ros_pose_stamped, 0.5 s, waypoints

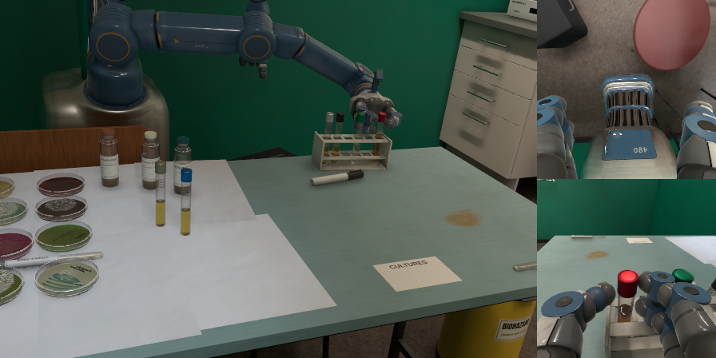R 598 -486 105, -21 -95 -21, -98 22 1, 20, tips 0 -23 115, 16 20 117, -15 20 117. L 448 -6 125, 0 0 -100, 0 -100 0, 115, tips 0 72 116, 15 -71 117, -15 -71 117. Camera -113 -1577 513, 34 84 -41, 94 -34 8
right_pose: {position: {x: 0.5981, y: -0.4861, z: 0.1054}, orientation: {x: 0.489, y: -0.604, z: 0.391, w: 0.494}}
right_gripper: {position: 0.0203}
right_thumb: {thumb_x: 0.0000, thumb_y: -0.0226, thumb_z: 0.1152}
right_index: {index_x: 0.0158, index_y: 0.0204, index_z: 0.1168}
right_middle: {middle_x: -0.0153, middle_y: 0.0202, middle_z: 0.1167}
left_pose: {position: {x: 0.4479, y: -0.0065, z: 0.1247}, orientation: {x: -1.000, y: 0.000, z: 0.000, w: 0.000}}
left_gripper: {position: 0.1146}
left_thumb: {thumb_x: 0.0000, thumb_y: 0.0720, thumb_z: 0.1156}
left_index: {index_x: 0.0152, index_y: -0.0707, index_z: 0.1173}
left_middle: {middle_x: -0.0152, middle_y: -0.0707, middle_z: 0.1173}

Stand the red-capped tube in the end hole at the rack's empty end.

right_pose: {position: {x: 0.6024, y: -0.4669, z: 0.1218}, orientation: {x: 0.489, y: -0.604, z: 0.391, w: 0.494}}
right_gripper: {position: 0.0217}
right_thumb: {thumb_x: 0.0000, thumb_y: -0.0229, thumb_z: 0.1156}
right_index: {index_x: 0.0148, index_y: 0.0219, index_z: 0.1174}
right_middle: {middle_x: -0.0153, middle_y: 0.0213, middle_z: 0.1172}
left_pose: {position: {x: 0.4477, y: -0.0065, z: 0.1248}, orientation: {x: -1.000, y: 0.000, z: 0.000, w: 0.000}}
